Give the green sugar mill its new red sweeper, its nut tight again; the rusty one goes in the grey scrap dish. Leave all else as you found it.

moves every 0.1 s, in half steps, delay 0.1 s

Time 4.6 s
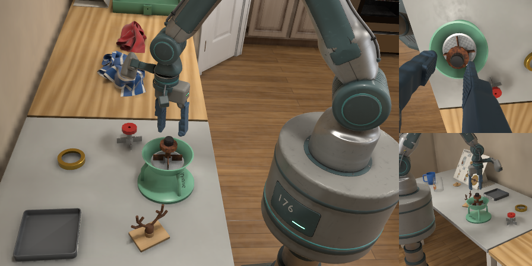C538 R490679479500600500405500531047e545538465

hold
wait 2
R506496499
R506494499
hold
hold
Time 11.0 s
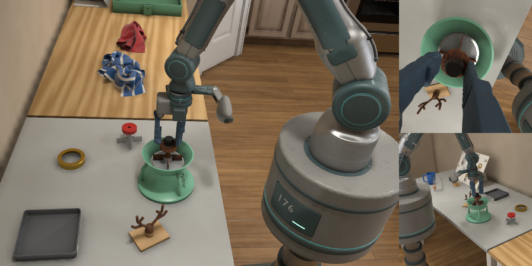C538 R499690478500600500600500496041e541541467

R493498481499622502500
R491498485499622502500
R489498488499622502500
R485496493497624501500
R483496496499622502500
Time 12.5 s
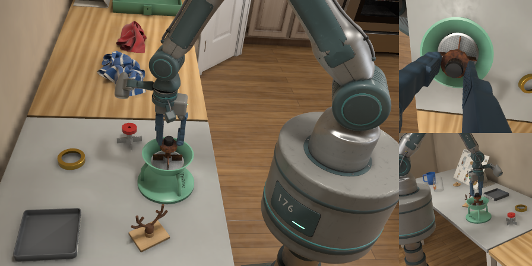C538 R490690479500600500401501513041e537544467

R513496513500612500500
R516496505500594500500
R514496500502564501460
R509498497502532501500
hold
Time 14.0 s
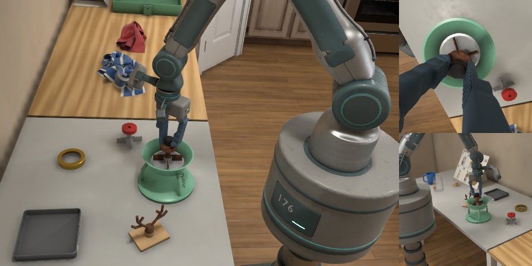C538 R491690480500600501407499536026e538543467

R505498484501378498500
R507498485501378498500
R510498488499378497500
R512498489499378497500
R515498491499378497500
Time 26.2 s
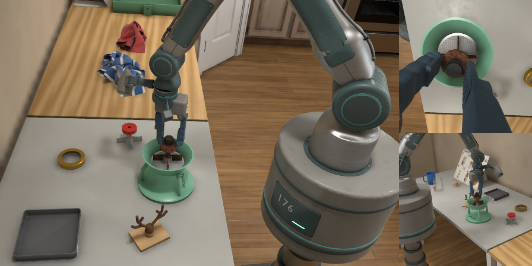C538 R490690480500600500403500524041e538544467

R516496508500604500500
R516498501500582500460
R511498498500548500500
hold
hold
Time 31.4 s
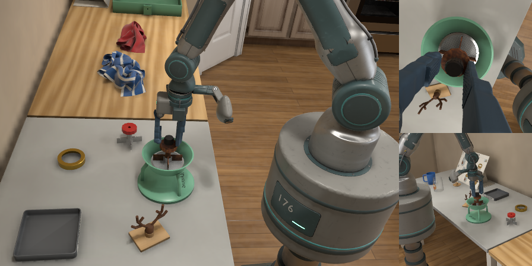C538 R499690478500600500600500494041e542540467

R492498483500624500500
R490498486499624502500
R486498489497624501500
R485496493497626501500
R483496496499624502500
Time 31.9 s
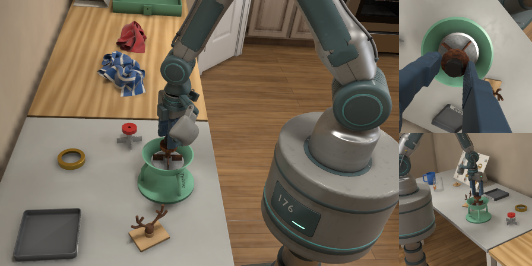C538 R496690474500600500541500409041e540541464

R483498501499624502500
R485498505499624502500
R486498510499624502500
R487496513499624502500
R490498515500624500500
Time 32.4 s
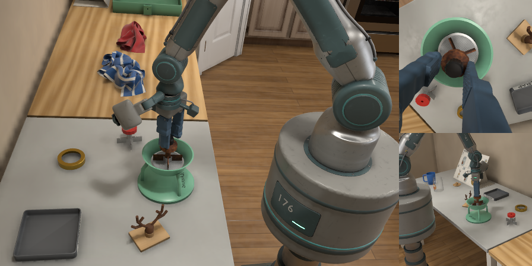C538 R492690475500600500437500422041e538543465

R495498518500624500500
R500498519502624501500
R504496519502624501500
R508496517502624501500
R511496516500624500500
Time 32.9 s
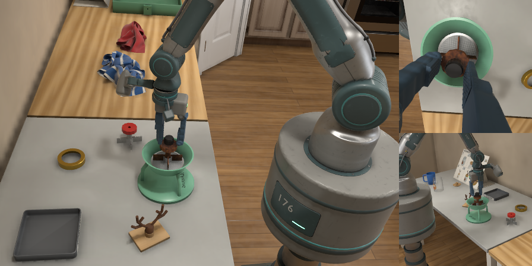C538 R490690479500600500402500520041e538544467

R515498514500624500500
R518498512500624500500
R520498506500614500500
R517496499500596500500
R513498494500566500460
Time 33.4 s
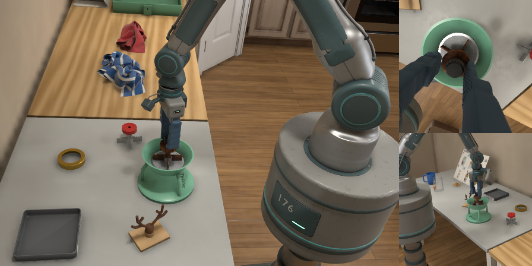C538 R493690483500600500471500596041e539543469

R508498495500532500500
hold
hold
hold
hold
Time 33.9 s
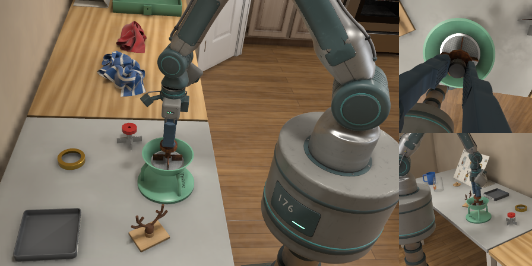C538 R494690482500600500501500600027e540542469

R500496500500484500500
R497496498500456500500
R493496496500422500500
R492496495500396500500
R491496492500384500500
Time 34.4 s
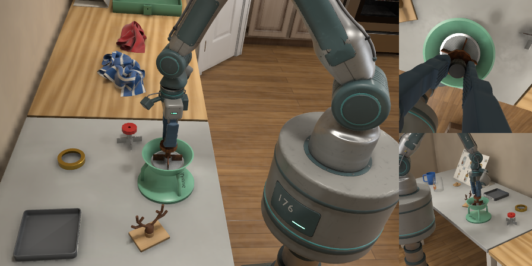C538 R494690482500600500473500596026e539543468

R492496490500380500500
R494496487500378500500
R497496486500378500500
R501496484500378500500
R504496483500378500500
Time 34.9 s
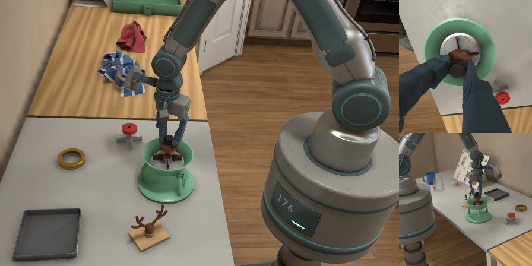C538 R491690479500600501403500524026e538543467

R505496484498378499500
R510496485498378499500
R513496487498378499500
R514496490498378499500
R515496491501378498500
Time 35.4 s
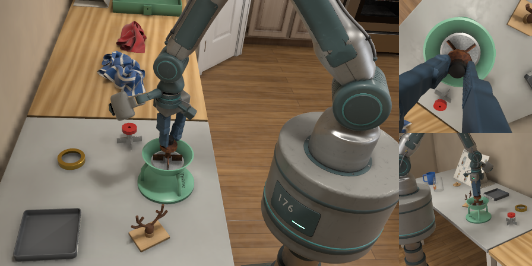C538 R492690476499600500433500426026e539542465

R518496495501378498500
R518496498501378498500
R518496502501378498500
R517496504501378498500
R515496507503378499500
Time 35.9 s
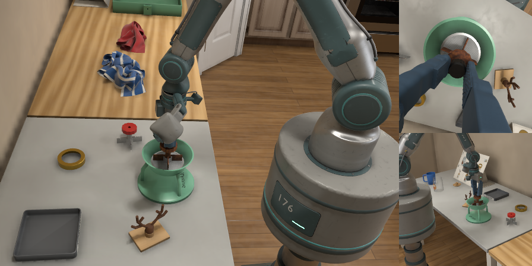C538 R495690475499600499534500406027e540541465

R513496509503378499500
R511496512503378499500
R509496513504378500500
R506494513504378500500
R501492513503388502500
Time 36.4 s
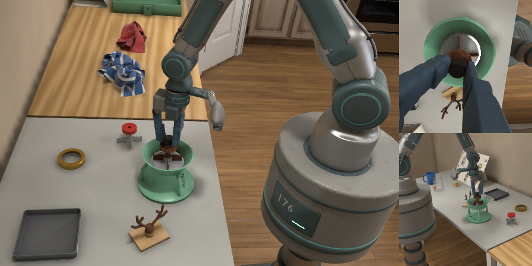C538 R498689478500600498599499485027e541541467

R501490510503404502500
R500488507503434502500
R502492504502468501500
hold
hold
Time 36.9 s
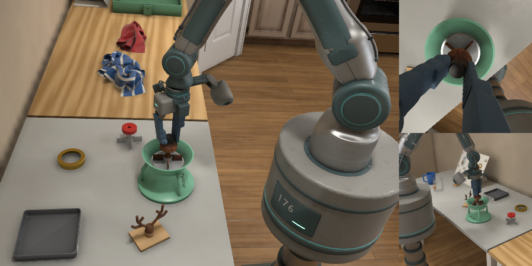C538 R497688480500600500585500553026e542540468

hold
R503482499
R502466504500502500500
R505466522500512500500
R507480545500524500500
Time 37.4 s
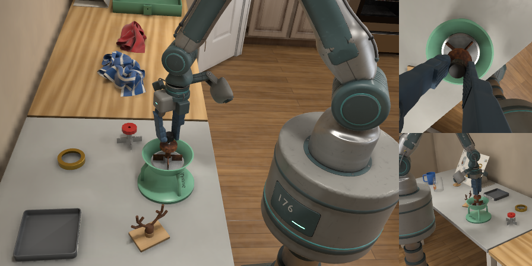C538 R497685480500600500585500552026e544539467

R507496574500540500500
R509504594500550500500
R510510606500558500500
R511514609502558501500
R510528606502558501500
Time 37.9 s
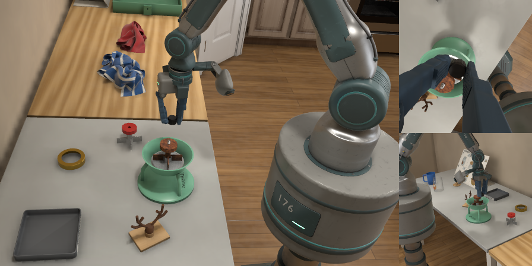C538 R499685499500600499598500520026e546540477

R511544597502552501500
R509568578503542499500
R506588556503530499500
R505602529502518501500
R502608511
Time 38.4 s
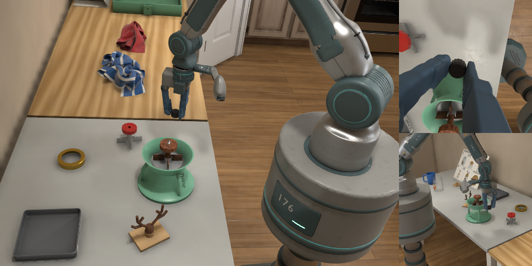C538 R500698521501600499598499479026e540552493

R503608502
R503602499
R503584499
R502562497
R502540497
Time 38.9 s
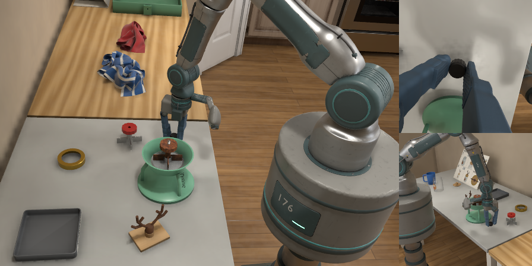C538 R500725523500600500597500475026e530571502

R501524498
R502510501
hold
hold
R503500499500500500521
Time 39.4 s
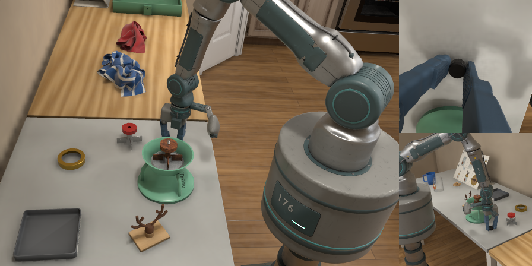C538 R500731523500600500597500476026e528577504

hold
hold
hold
R503496499
R506484499
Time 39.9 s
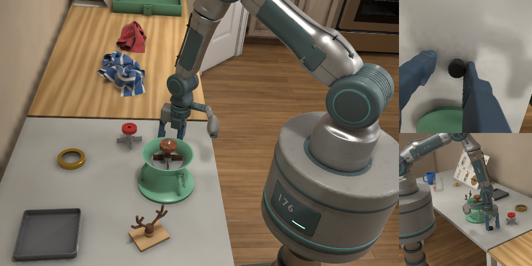C538 R500731523500600500597500476048e528577504

R508466498
R508434498
R506410499
R503390499
R504384498
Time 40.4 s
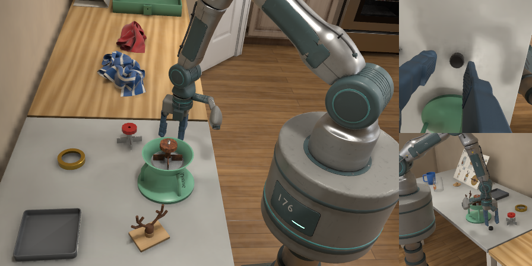C538 R501719522499600500597501476048e532567501

R502382494
R503386485499502497504
R502394463
R502408437500504500509
R504438410500506500500
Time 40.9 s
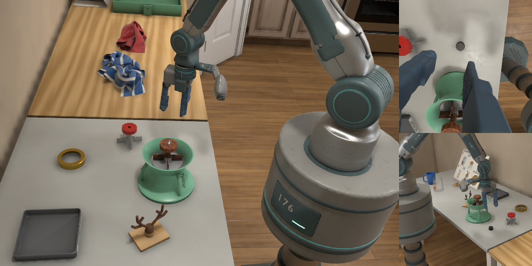C538 R501691519500600500597500475052e544547490

R503466392498506499506
R503492385498506499500
R501502384497508501504
R504508386497508501500
R503506395497506501500
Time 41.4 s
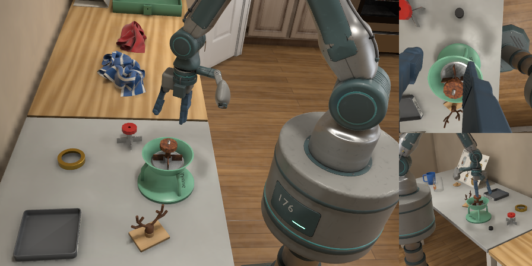C538 R501683493500600501595500469067e548538474

R504504419497504501500
R503502447
R502500475
R503500492498500499503
hold
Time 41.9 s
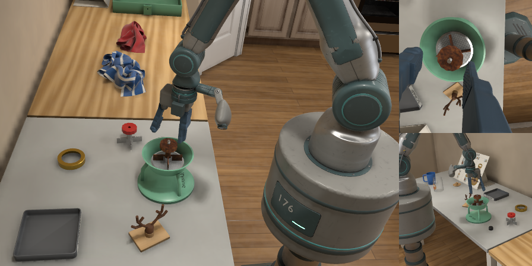C538 R502685476500600500594500466067e546537465

hold
hold
hold
hold
R501512498
R500526500
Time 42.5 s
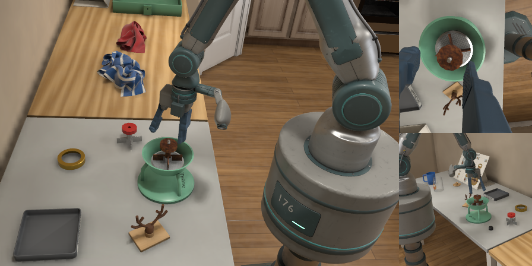C538 R502685476501600500594499466070e546537465

R500536500
R500536500
R503536499
R503532499501500503488
R499522502
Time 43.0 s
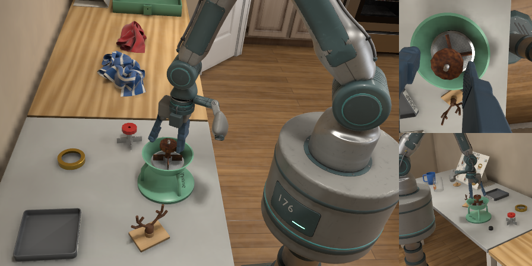C538 R501694476501600500594499466070e539542466

R496514502
R496506502
hold
R503498499
R503496499500500500460
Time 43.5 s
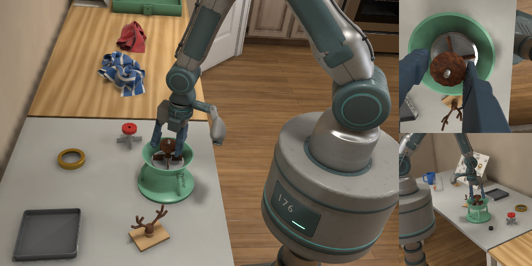C538 R500698476500600500594500466058e536545467

R503498499500500500460
R503498499500500500490
R503498499500500500490
R503498499500500500490
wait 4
R503480499
R503460499
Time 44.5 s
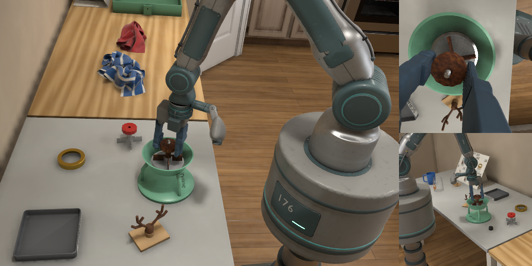C538 R500697476500600500594500466049e536545467

R504434500
R503416499
R499404497
R494408491
R473434475
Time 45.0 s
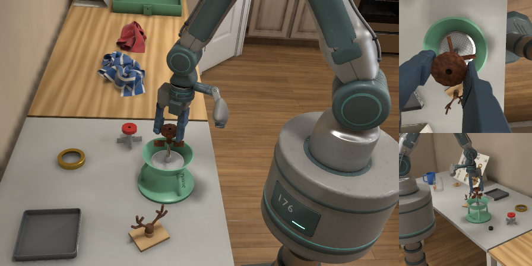C538 R500681476500600500594500466049e548535464

R451464459
R428492442
R417506432
R415518429
R417522430
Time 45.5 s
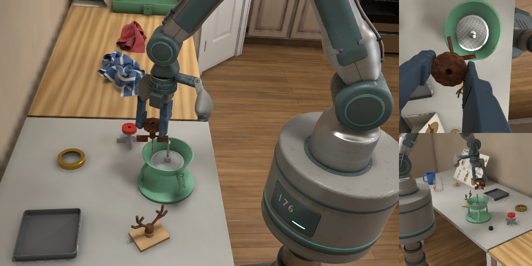C538 R486674465501600501594499466049e546536457

R417528430
R419532431
R419536431
R419536431
R419538431
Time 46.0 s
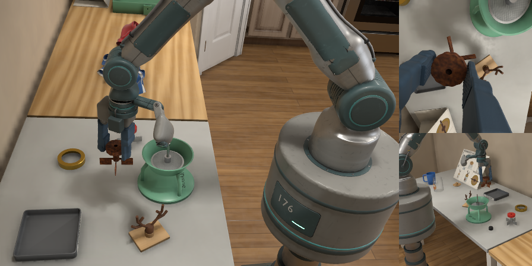C538 R465681448501600501594499466049e531548449

R420540432
R419542434
R421544435
R426544438
R431542444
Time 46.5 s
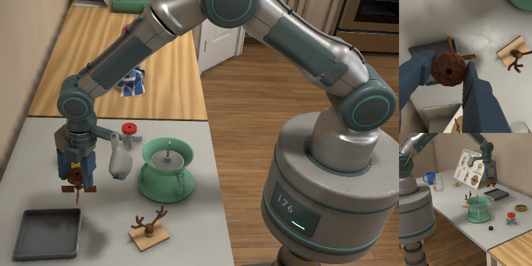C538 R444692430501600501594499466049e517567439

R449532457
R468520472
R484508487
hold
hold
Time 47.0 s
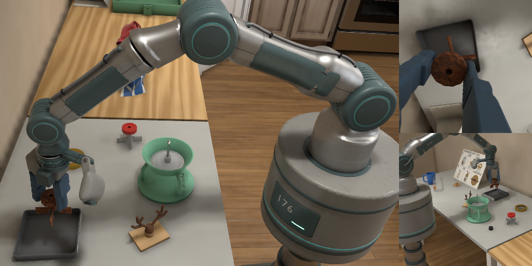C538 R432700421500600500594500466049e510581434

hold
hold
R494510494
R486528489
R483556486
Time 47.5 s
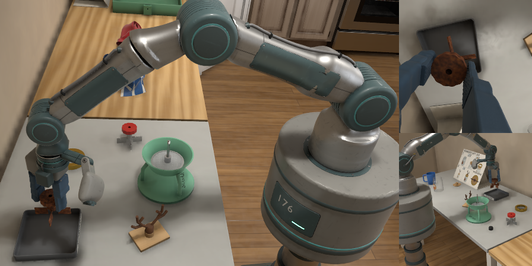C538 R431701421500600500594500466049e510583434

R483572489
R492572495
R498556499
R503536499
R504522500
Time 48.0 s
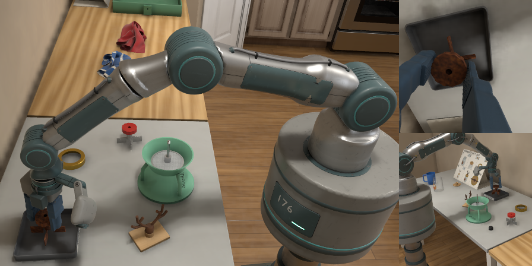C538 R428717418501600500594500466049e505598432

R503508499
hold
hold
R503498499500500500520
hold
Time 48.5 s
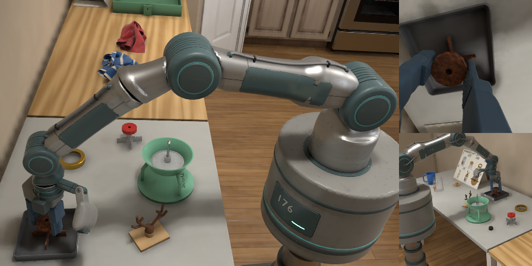C538 R428720418500600500594500466049e505600432

hold
hold
R504494500
R507482500
R510468499500502500500
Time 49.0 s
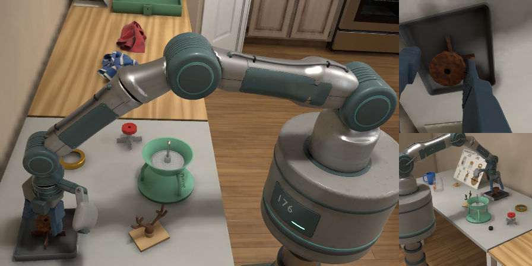C538 R428720418500600500594500466069e505600432

R511444502500506500500
R510430511500510500500
R513436535500520500500
R521456559500532500500
R528476585500538500500
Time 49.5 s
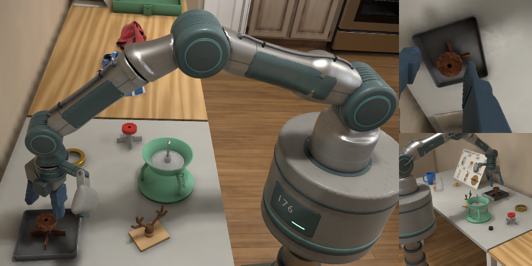C538 R430707423500600500590500456069e507589434

R533486600498538499500
R535492611498538499500
R535494611500536500500
R537496609503534499500
R537498609501534498500
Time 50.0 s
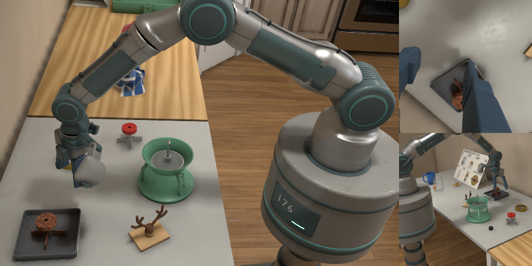C538 R438705448500600499571500429069e510578448

R535496611500534500500
R537496612500534500500
R538496610502534501500
R537496609503534499500
R535498611501534498500
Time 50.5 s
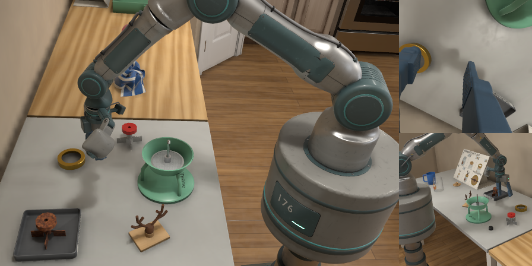C538 R447705476499600499546500411069e514573464

R535498611500536500500
R537500612500536500500
R537502609502536501500
R534514603503538499500
R531524592503540499500
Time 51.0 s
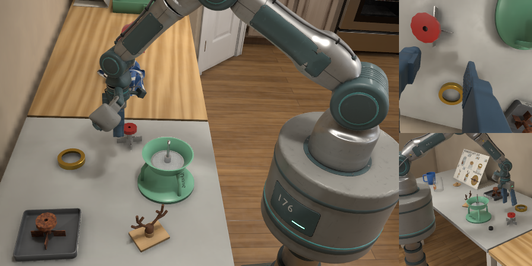C538 R455706504499600499516499401069e518573480

R524528566501534498500
R514522540500524500500
R507512514502512501500
R504502505502504501500
hold
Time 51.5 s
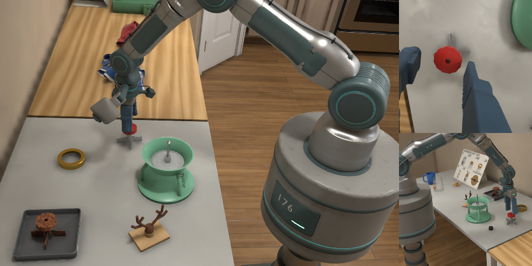C538 R459712516500600500494500400069e519578489

hold
hold
R501510503
R501524506
R502536504
R503536502500500500489
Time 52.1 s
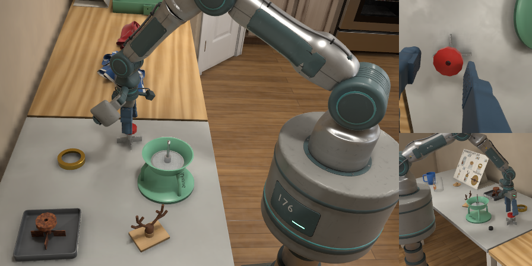C538 R459715517500600500494500400069e518580490

R502528504
R502518508
R503506507
R505502503
hold
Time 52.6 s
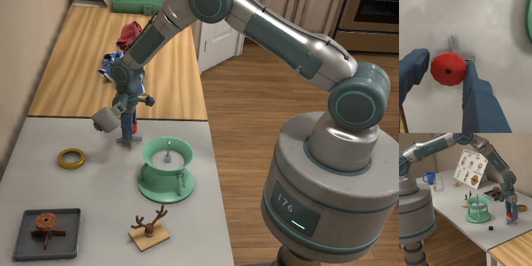C538 R459721518501600500494500400058e516585491

R503498499501500503460
R503496499501500503460
R503496499500500500460
R500496500500500500490
R500498500500500500490
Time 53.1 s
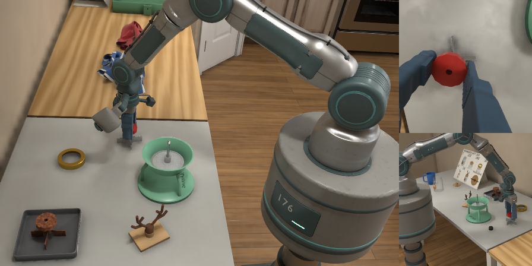C538 R459721518500600500494500400048e517585491

R503496499500500500490
hold
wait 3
R503478499
R503454499
R503422499
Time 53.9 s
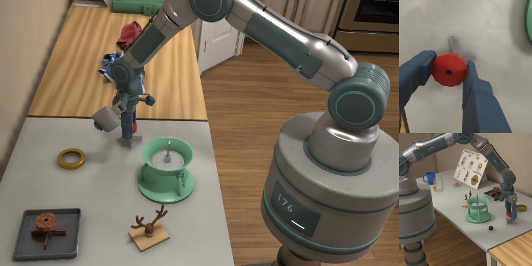C538 R459719518500600500494500400048e517584491

R504400498500496500500
R507386497500480500500
R511382490500460500500
R521386482501432498500
R530390472501414498500
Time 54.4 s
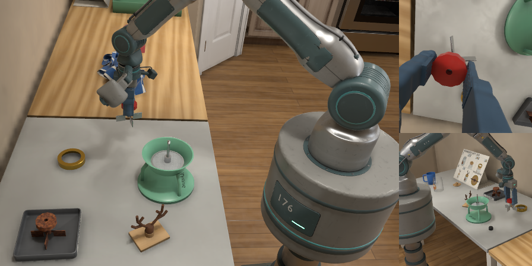C538 R460694517499600500513500401048e524567487

R546406454499410497500
R562426438499418497500
R575452425499434497500
R581470422499450497500
R584482418499460497500
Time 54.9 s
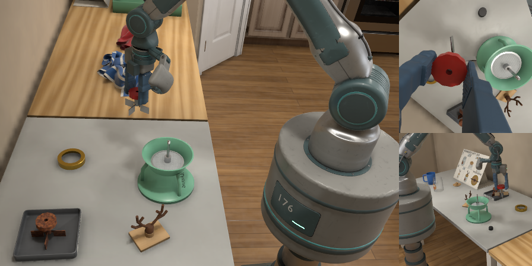C538 R474675503499600500573501432048e538547478

R585486417499462497500
R586486415498462499500
R582488417498464499500
R572496430498470499500
R557508444498476499500
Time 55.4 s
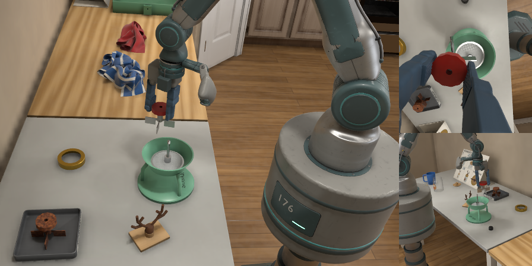C538 R494672483499600500591501459048e551534467

R536524466498484499500
R518536483
R506538494
R504530498500500500500
R504514500
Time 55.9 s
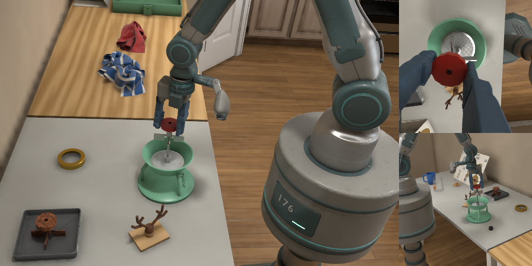C538 R500680477500600499595500468048e550534464

hold
hold
R503498499
hold
hold
